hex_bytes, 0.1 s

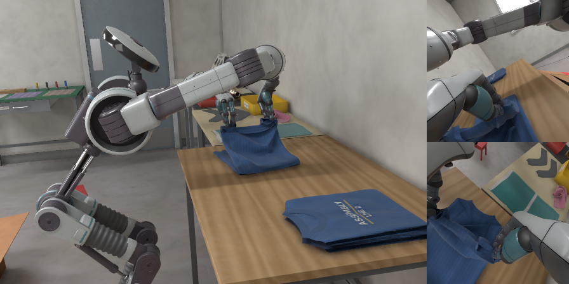R 238 439 1845, 17 86 -49, -28 52 81, 0, tips 21 46 154, 29 67 155, 6 64 155. L 42 440 1772, 12 93 -35, -32 37 87, 0, tips 22 -49 154, 30 -65 156, 6 -63 153. Base. Camera 608, -1 28 96, 100 5 0

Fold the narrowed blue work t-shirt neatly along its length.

7F78A982B8338017FFFFF80080080080080080080080080080189F8498277FC802FFF800800800800800800800800800800800800
